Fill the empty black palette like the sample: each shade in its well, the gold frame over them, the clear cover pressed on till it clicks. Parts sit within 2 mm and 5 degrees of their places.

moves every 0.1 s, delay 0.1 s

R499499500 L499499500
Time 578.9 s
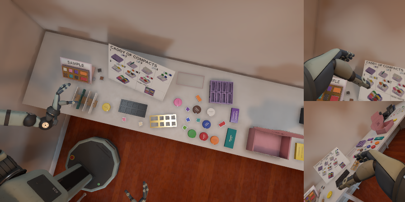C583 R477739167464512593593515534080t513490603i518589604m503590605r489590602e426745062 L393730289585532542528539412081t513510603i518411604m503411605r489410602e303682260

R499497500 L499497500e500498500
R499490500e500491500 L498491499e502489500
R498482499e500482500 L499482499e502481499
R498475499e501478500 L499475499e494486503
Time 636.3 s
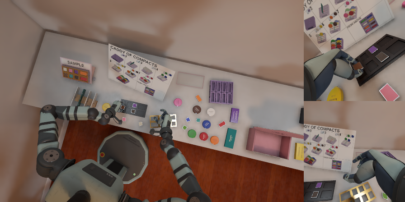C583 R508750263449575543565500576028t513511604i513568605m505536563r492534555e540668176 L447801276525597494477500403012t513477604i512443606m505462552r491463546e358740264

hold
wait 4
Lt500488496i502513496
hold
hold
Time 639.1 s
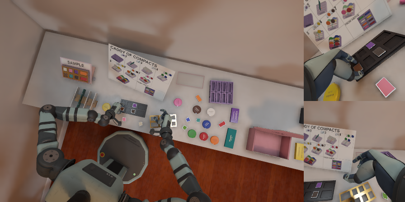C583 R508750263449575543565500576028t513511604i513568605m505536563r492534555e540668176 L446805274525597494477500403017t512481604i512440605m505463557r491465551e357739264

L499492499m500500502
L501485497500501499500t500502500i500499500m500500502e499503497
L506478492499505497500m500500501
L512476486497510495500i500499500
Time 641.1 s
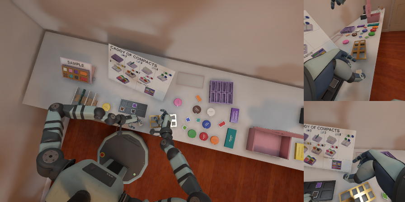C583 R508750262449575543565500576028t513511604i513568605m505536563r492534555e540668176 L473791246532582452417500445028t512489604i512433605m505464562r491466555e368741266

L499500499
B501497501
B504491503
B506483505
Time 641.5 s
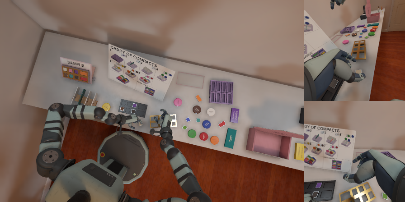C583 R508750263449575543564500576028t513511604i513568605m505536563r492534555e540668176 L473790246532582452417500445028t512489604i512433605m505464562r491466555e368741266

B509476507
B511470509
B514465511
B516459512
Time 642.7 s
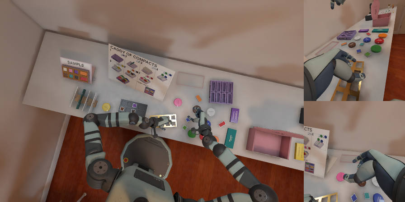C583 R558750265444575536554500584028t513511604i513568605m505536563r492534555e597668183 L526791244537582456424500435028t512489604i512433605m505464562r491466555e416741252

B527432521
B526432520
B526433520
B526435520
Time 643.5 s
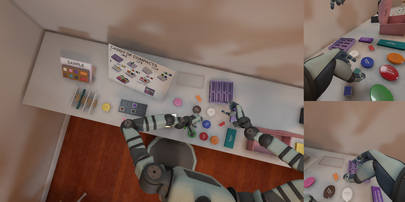C583 R606751274440575529544500590028t513511604i513568605m505536563r492534555e654668196 L576791249542582461432500426028t512489604i512433605m505464562r491466555e466741243

B518452515
B516457513
B514463511
B512470509
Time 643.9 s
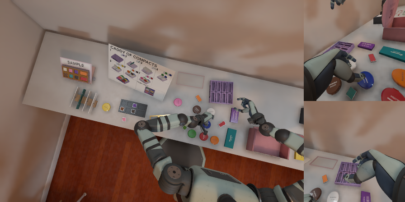C583 R624751278439575526540500592028t513511604i513568605m505536563r492534555e678668204 L595791252544582463436500423028t512489604i512433605m505464562r491466555e488741241

B509476508
B507482505
B504489503
hold
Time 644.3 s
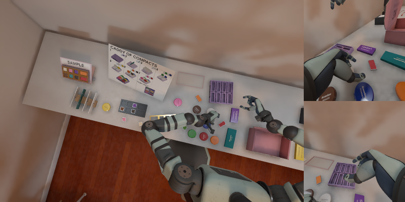C583 R630751280439575525538500592028t513511604i513568605m505536563r492534555e685668207 L601791254544582464437500422028t512489604i512433605m505464562r491466555e494741241

hold
hold
L503501497501503500500t500502500i500498500
L510503495501506501500i500499500
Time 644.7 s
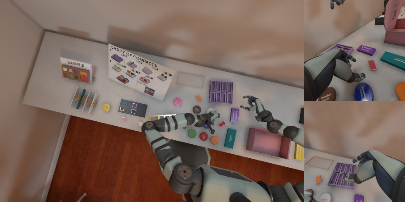C583 R629750280439575525538500592028t513511604i513568605m505536563r492534555e686668207 L601791254545582464437500422028t512489604i512432605m505464562r491466555e495741241

L516505492502510502500t500504500i500496500
L519507490503513503500t500501500i500499500
L520508488503514503500t500504500i500496500
L519509488503513502500t500501500i500499500
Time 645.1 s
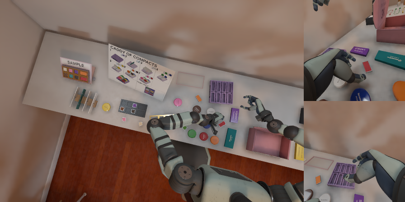C583 R630751280439575525538500592028t513511604i513568605m505536563r492534555e686668207 L609794249534585459423500436033t512492604i512430605m505464562r491466555e504742246

L516512490502512502500t500505500i500496500e524506505
L513515491502510502500i500496500
L508513494
L503510497501502500500
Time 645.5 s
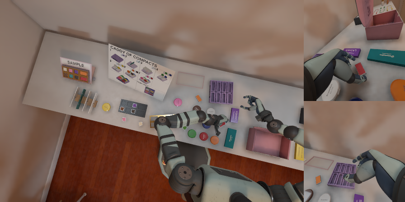C583 R630750280439575525538500592028t513511604i513568605m505536563r492534555e686668207 L615799246527586458415500447039t512496604i512425605m505464562r491466555e511744247

L500506499
hold
L499501499
hold
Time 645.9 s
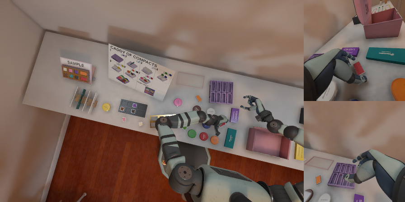C583 R630750280439575525538500592028t513511604i513568605m505536563r492534555e686668207 L615801246527587458415500447040t512496604i512425605m505464562r491466555e513745247

hold
hold
hold
L504506502500501500500t500498500
L508513504500503500500t501492500i501505500m500500499
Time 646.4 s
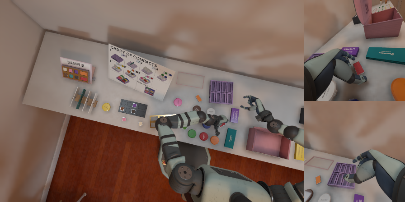C583 R630750280439575525538500592028t513511604i513568605m505536563r492534555e686668207 L615802246527587458415500447040t512496604i512425605m505464562r491466555e513745247

L507515503t500499500i500501500m500499500
L503512501t500496500i500503500m500499500
L500508499t501488499i501512499m500500499r500500499
L500503499t500497500i500503500m500501500r500500501
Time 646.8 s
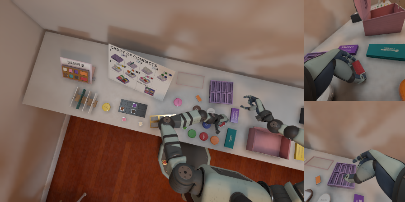C583 R630751280439575525538500592028t513511604i513568605m505536563r492534555e686668207 L618808247526587457414500450035t513492604i512427605m505463562r491466555e517747247

L499502499t499496500i500504500
Lt499492500i500508500r500501500
Lt500482498i502520497m500500498r500500497
Lt501471493i503529492m500500497
L499501499t500470493i503527493
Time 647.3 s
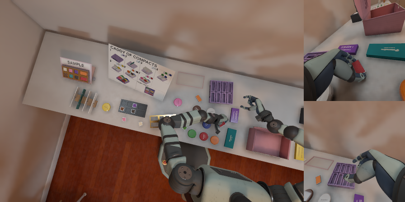C583 R630750280439575525538500592028t513511604i513568605m505536563r492534555e686668207 L618808247525586457414500450028t514490604i513435605m505464560r491466553e518747247

L499495498t500468492i503527492m500500497r500500498
L497487499500499500500t500469492m500500497r500500498
L487479501500494500500t501472493i503524493r500500498e482496498
L474478502500488500500t502481497i502516497m500500497r500500498
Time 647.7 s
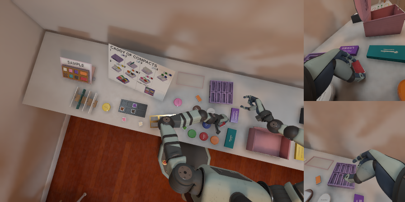C583 R630751280439575525538500592028t513511604i513568605m505536563r492534555e686668207 L616803248527587458416500446027t512489604i513434605m505464557r491466551e514745247

L464485502500484500500t501485498i501513498r500500498
L461492502500482500500m500500497r500499498
L460497503500481500500t501485498r500499498e460497480
L460498503500481500500m500499498r500499498e462497477
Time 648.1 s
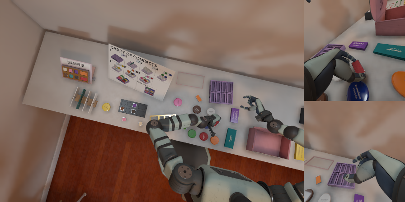C583 R630750280439575525538500592028t513511604i513568605m505536563r492534555e686668207 L600799249536587466432500426028t512489604i512434605m505464554r491465549e496743240

L461498503500481500500t502482497i502517497e464494477
L461498503500481500500t502479496i502519496r500499499e467491477
L461499503500482500500t502476495i502522495m500499500e469489477
L460499503500482500500t503473494i503525494
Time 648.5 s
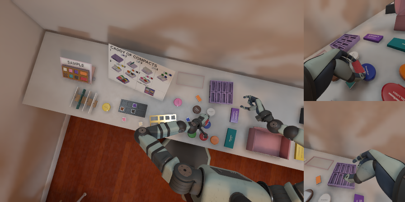C583 R630750280439575525538500592028t513511604i513568605m505536563r492534555e686668207 L585798251543587476452499412028t513489604i513434605m505463553r491464547e485741233

L461498503500481500500t503471493i504527493
L461499502500481500500t503470492i504529492
L461499502500481500500
L461498503500481501500
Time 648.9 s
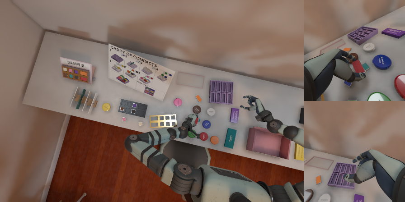C583 R630750280439575525538500592028t513511604i513568605m505536563r492534555e686668207 L569798253548587489478499402027t513488604i514434605m505462553r491464547e473735223

L462498503500481501500t502473493i502526493
L462499503500481500500t502477495i502522495e487489483
L461499503500481500500t501480496i501520496
L462498502501481500500t501483497i501517497m500500499
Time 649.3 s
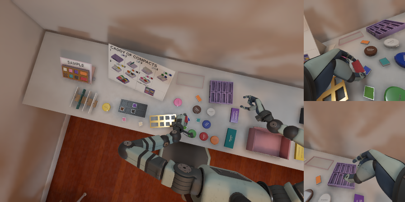C583 R630751280439575525538500592028t513511604i513568605m505536563r492534555e686668207 L552797255548588502507499400028t513488604i513434605m505462553r491464547e466728216

L463498503501481501500t502480496i502520496
L462499503500481501500t502477495i503523495
L462498503500481500500t502474494i503525494
L462498503500481500500t501476495i502523495
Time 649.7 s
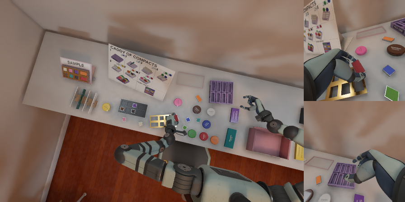C583 R630750280439575525538500592028t513511604i513568605m505536563r492534555e686668207 L535796257545588516534499406028t514488604i513434605m505462552r491464547e463723212

L463498503500481501500t501480496i502520496
L463499503500481501500t500486498i501514498
L462499503500481501500
L462498503500481501500
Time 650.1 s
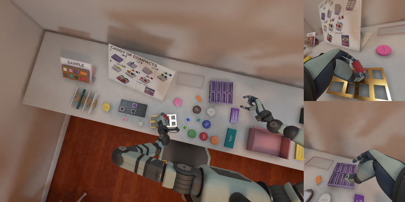C583 R630750280439575525538500592028t513511604i513568605m505536563r492534555e686668207 L516796260537588529562499422028t514489604i512433605m505462552r491464547e460717210

L463498503499481501500t501484498i502515498
L465498504498482501500t501481497i503518497
L469498504498484502500t501478496i503521496m500500501
L473498503498486502500t501475494i502524494
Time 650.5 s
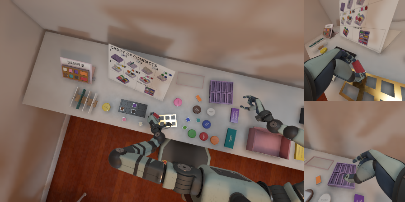C583 R630750280439575525538500592028t513511604i513568605m505536563r492534555e686668207 L502795262528589535579499438028t514488605i513433605m505462552r491464547e459711209

L477499503497487501500t502471493i503528493
L480499503497489501500t502470492i503529492
L482499501497491502500
L482500500496492502500
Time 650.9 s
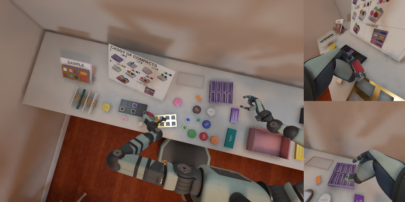C583 R630750280439575525538500592028t513511604i513568605m505536563r492534555e686668207 L491795264519591536589499455027t513488605i511434605m505462553r491464547e458703209

L482500501495491502500
L479501504494489503500
L477502505493488503500
L477508505493489503500
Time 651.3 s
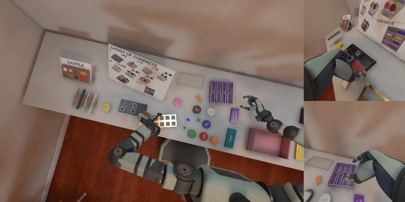C583 R630750280439575525538500592028t513511604i513568605m505536563r492534555e686668207 L483795266512594532594499467027t513488605i511434605m505462553r491464547e459706212

L481513503493490503500e507521511
L489515501495493502500t501473493i505526493
L496514498498497501500t500476495i504523495m500500499
L500508499t500485498i503515498
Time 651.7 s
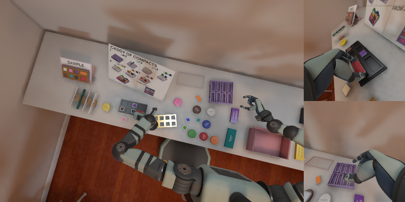C583 R629750280439575525538500592028t513511604i513568605m505536563r492534555e686668207 L476801267506597525598500479027t513488605i513434605m505462553r491464547e462714216

L500504498t500486498i501514498
L501501499
hold
Lt501483497i501515497
Lt502480497i501518497
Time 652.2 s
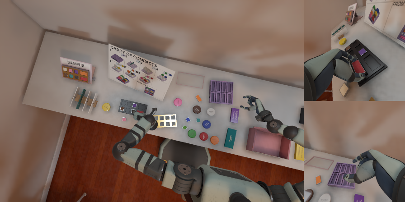C583 R630750280439575525538500592028t513511604i513568605m505536563r492534555e686668207 L476803267505597525598500479028t512489605i513433605m505462552r491464547e462715217

Lt502478496i502521496m500500501
Lt502475494i502524494
Lt503473493i503527493
Lt503470492i503530492
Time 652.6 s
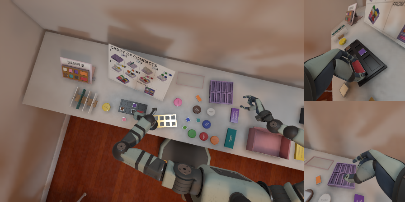C583 R629750280439575525538500592028t513511604i513568605m505536563r492534555e686668207 L476803267505597525598500479028t512488605i513433605m505462553r491464547e462715217

hold
Lt502474493i504526493
L501499499t500482497i503518497m500500499
Lt500486498i503514498
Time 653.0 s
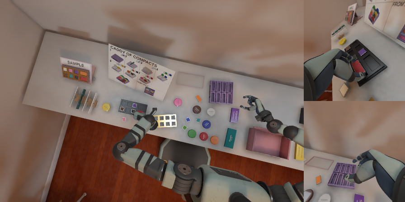C583 R629750280439575525538500592028t513511604i513568605m505536563r492534555e686668207 L476803267505597525598500479027t513488605i512433605m505462553r491464547e462715217

hold
L501499499
hold
Lt501482497i502517497
